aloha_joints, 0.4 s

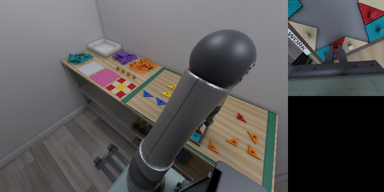R joints 107 19 5 129 -3 33 -76, -42 -375 868, 0 0 -100, -41 -91 0, 12. Torso joints 474. Base. Camera -18 87 1486, 43 -54 -72, -79 -62 0
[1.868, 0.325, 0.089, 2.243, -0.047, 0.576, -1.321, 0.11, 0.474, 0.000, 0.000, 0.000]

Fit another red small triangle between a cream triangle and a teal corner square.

[1.862, 0.344, 0.085, 2.244, -0.049, 0.555, -1.308, 0.00, 0.474, 0.000, 0.000, 0.000]
